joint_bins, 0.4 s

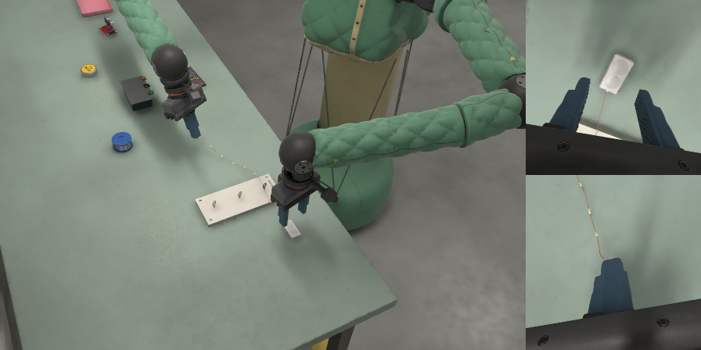R joints 96 50 -102 110 -81 63 -25, 752 -161 863, 6 33 -94, 99 -15 1, 0. L joints 94 40 -100 92 93 -83 -58, 857 194 859, 0 0 -100, 94 -33 0, 51. Torso joints 558. Camera 1602 509 1876, -59 -32 -74, -50 87 3

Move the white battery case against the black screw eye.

128 128 128 128 128 128 128 0 120 128 127 124 121 134 80 103 128
